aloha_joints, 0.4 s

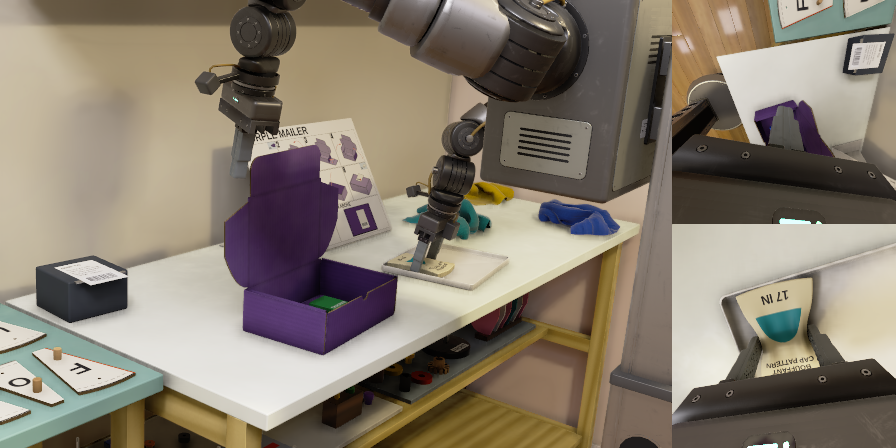R joints 76 49 -120 93 -38 -19 -56, 510 -387 819, 24 2 -97, 9 -100 0, 65. L joints 117 37 -116 123 -70 3 60, 486 257 1113, 17 1 -99, 91 -40 15, 0. Torso joints 845. Camera -382 1250 1390, 55 -80 -26, -81 -58 6
[2.033, 0.649, -2.019, 2.146, -1.230, 0.049, 1.046, 0.00, 1.328, 0.857, -2.102, 1.620, -0.658, -0.334, -0.974, 0.59, 0.845]

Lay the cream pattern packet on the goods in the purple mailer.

[2.035, 0.652, -2.019, 2.150, -1.230, 0.048, 1.048, 0.00, 1.424, 0.905, -2.077, 1.731, -0.772, -0.338, -0.916, 0.50, 0.845]
